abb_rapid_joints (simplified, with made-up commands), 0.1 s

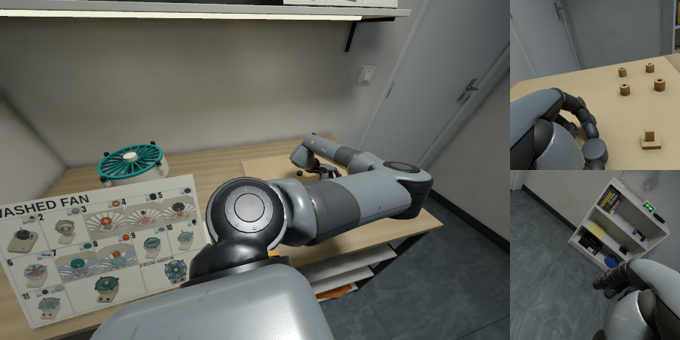R joints -66 102 85 143 85 -67 57, 436 -267 267, -1 0 -100, 100 1 -1, 96, tips 17 -13 122, 29 106 123, 6 107 125, -18 107 121. L joints 86 15 123 90 -36 -82 -72, 519 515 17, 26 -33 -91, -92 -38 -12, 12, tips 17 -26 107, 26 -65 109, 6 -44 66, -13 -41 59. Torso joints 581. Base. Head 76 40. Camera 71 83 547, 19 75 -64, 97 -24 0
T_ROB_R: MoveAbsJ [-65.9,101.7,84.8,143.3,85.0,-67.4,56.6], v10, fine, tool0;
T_ROB_R: g_MoveTo 96.0;
T_ROB_R: Set_thumb [16.9,-12.7,121.9];
T_ROB_R: Set_index [29.1,106.0,123.5];
T_ROB_R: Set_middle [5.6,107.0,124.6];
T_ROB_R: Set_ring [-18.0,106.8,121.1];
T_ROB_L: MoveAbsJ [86.5,14.6,123.0,90.5,-35.5,-82.0,-71.9], v10, fine, tool0;
T_ROB_L: g_MoveTo 12.2;
T_ROB_L: Set_thumb [17.4,-26.1,107.1];
T_ROB_L: Set_index [25.6,-65.3,108.5];
T_ROB_L: Set_middle [5.6,-44.3,65.6];
T_ROB_L: Set_ring [-13.4,-41.2,58.7];
Set_torso [581.3];
Set_base [0.0,0.0,0.0];
Set_head [76.0,39.6];

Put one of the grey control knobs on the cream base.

T_ROB_R: Set_thumb [16.8,-12.7,121.9];
T_ROB_R: Set_index [29.1,105.9,123.5];
T_ROB_L: MoveAbsJ [87.7,14.4,121.9,91.6,-36.5,-82.9,-71.1], v80, fine, tool0;
T_ROB_L: g_MoveTo 12.0;
T_ROB_L: Set_thumb [17.5,-25.0,107.1];
T_ROB_L: Set_index [25.6,-63.3,107.5];
T_ROB_L: Set_ring [-13.3,-42.1,58.0];
